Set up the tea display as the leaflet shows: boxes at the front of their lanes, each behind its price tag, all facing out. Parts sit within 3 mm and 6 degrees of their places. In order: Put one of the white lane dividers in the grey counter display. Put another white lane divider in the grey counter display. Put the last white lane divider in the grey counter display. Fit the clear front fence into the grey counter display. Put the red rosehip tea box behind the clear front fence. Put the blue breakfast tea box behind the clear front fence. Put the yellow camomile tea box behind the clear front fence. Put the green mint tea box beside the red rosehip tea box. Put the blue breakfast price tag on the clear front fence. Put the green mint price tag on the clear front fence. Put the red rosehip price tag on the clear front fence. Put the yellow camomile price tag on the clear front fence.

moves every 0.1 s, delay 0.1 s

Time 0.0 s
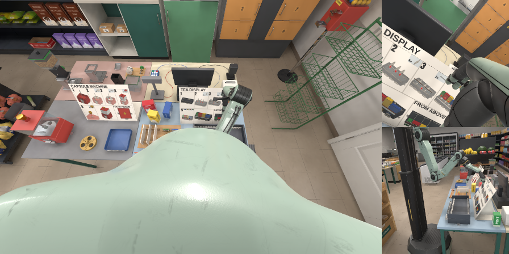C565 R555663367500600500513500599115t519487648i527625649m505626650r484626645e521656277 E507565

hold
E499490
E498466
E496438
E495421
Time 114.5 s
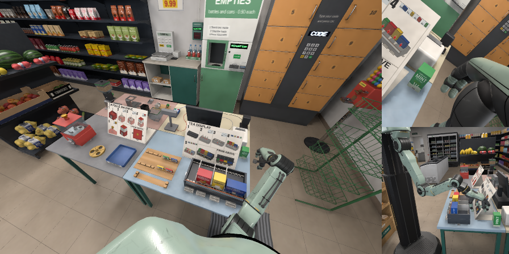C543 R614682366504599512534488593064t519514649i531597650m508597650r487549580e548656272 E551543

R494512555506500498500
R494512552506500498500
R495510548506500497500
R496508536505501498500
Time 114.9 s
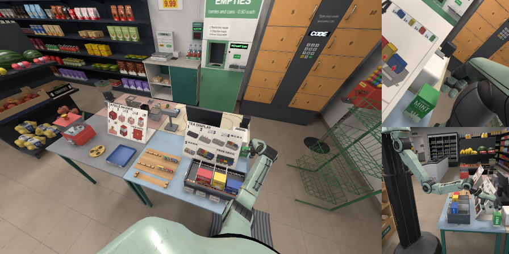C543 R612688390506598518533481592064t519514649i531597650m508597650r487549580e550650283 E551543

R497504523
R499502511502500499500
hold
hold
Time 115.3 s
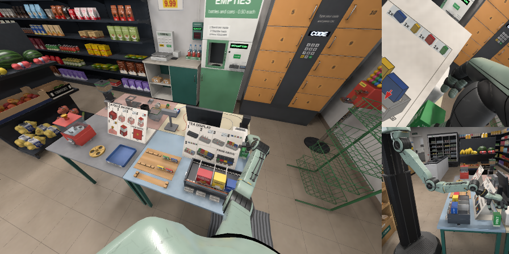C543 R610690401508597522533476591064t519514649i531597650m508597650r487549580e550646290 E551543

hold
R500508500
R500516500
R500519500
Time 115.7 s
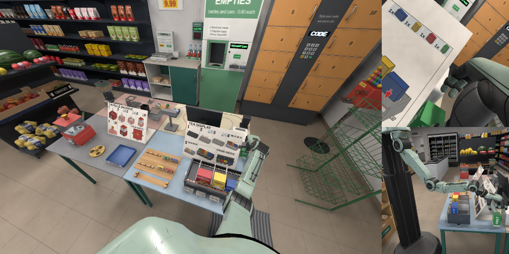C543 R611691402508597523533476591064t519514649i531597650m508597650r487549580e550646289 E551543

R501516500
R501514499
R500512499
R499510500500499500500
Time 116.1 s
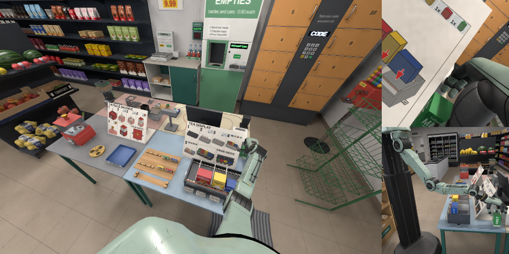C543 R611699402508597523533476591064t519514649i531597650m508597650r487549580e550646289 E551543

R500506500
R501503500
Rm500501500
hold
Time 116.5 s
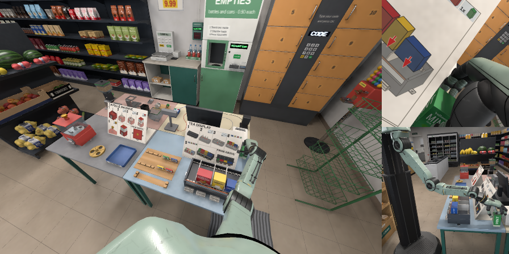C543 R611702401508597523532476591064t519514649i531597650m508597650r487549580e551646290 E551543

hold
Rt500504500i500496500m500496500
R500501500t500506500i500495500m500495500
Ri500495500m500495500
Rt500504500i500495500m500495500
Rt500504500i500495500m500495500
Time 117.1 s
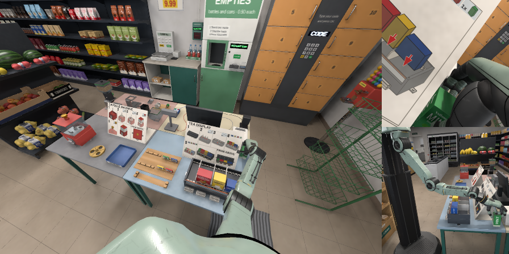C543 R611702402508597523532476591054t520519649i531592650m508592650r487549580e551645290 E551543

Rt500504500i500494500m500495500
R500499500t500499500i500494500m500499500
R500495500t500504499i500498499m500498499
R500487500t501515498i499495499m500494498r500500497
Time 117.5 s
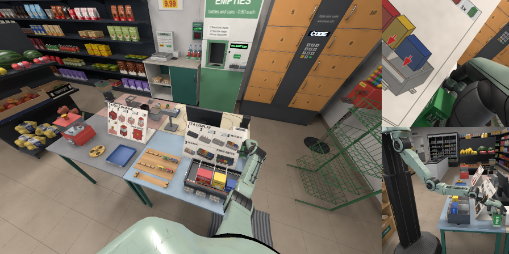C543 R611702401508597523532476591050t519519649i531587650m508588650r487549580e551645290 E551543

R500471500t502526495i499491498m500489497r500500496
R500456500t502526495i499489498m500489497
R500445500t502526494i499487497m500487496r500500497
R500440500500500500500i499486497r500500497
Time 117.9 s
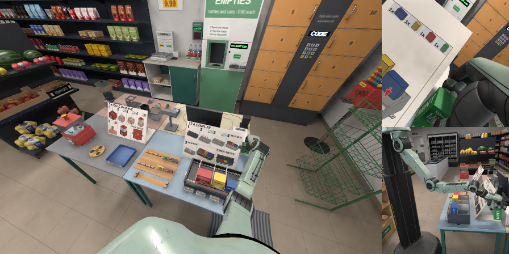C543 R611688401508597523532475591045t520523648i531587650m508587649r487549576e550646289 E551543

R500437500r500500497
R500437500r500500497
R499438500i498488498r500501497
R497441497
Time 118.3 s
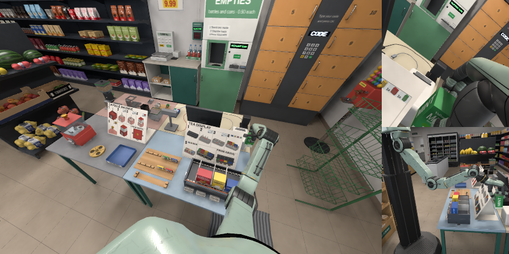C543 R611660401509597524532475591045t520523648i531586650m509587649r487549572e553643292 E551543

R491453486r500501497
R483467474
R475483463
R470495455i499487497r500501498
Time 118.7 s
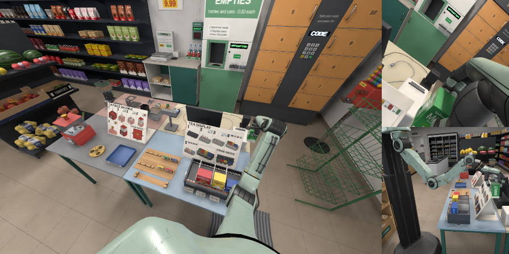C543 R605642393509597524532475591045t520523648i531587650m509587649r487550569e554641294 E551543

R466500451
R464501449
R462501450
R460501451
